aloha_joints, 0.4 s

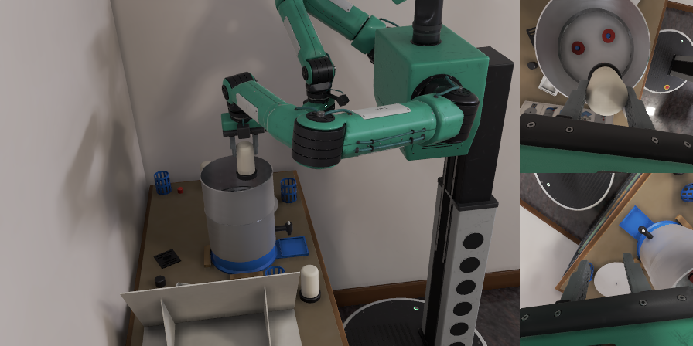R joints 127 20 -118 137 -74 57 144, 336 -59 387, 0 0 -100, 66 75 0, 45. L joints 101 30 -95 101 -77 77 161, 566 45 421, 0 -21 -98, -100 0 0, 48. Torso joints 813. Base. Camera 600 1412 1150, -5 -86 -51, -99 9 -6
[1.755, 0.518, -1.665, 1.770, -1.350, 1.338, 2.807, 0.44, 2.212, 0.348, -2.066, 2.382, -1.283, 0.992, 2.516, 0.41, 0.813, 0.000, 0.000, 0.000]

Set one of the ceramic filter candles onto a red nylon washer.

[1.699, 0.515, -1.719, 1.775, -1.413, 1.266, 2.806, 0.35, 2.211, 0.347, -2.067, 2.382, -1.284, 0.991, 2.516, 0.41, 0.813, 0.000, 0.000, 0.000]
